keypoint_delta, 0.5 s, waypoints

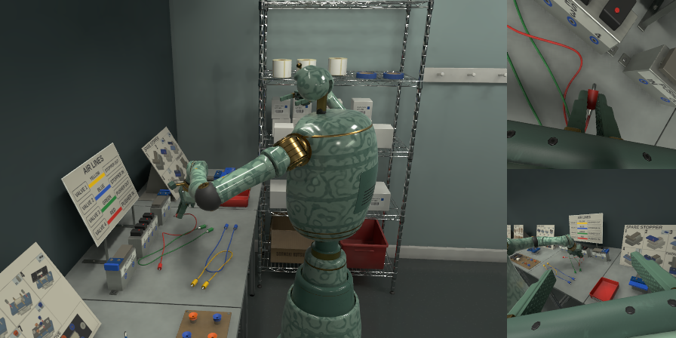R 176 377 2030, -83 17 -53, -54 -1 84, 110. L -300 751 1552, -39 92 5, -30 -18 94, 13. Base. Camera 834, 0 34 94, 100 0 0

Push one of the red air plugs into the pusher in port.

R500500501500500499500500499 L482534583513506486489494509 B500500500
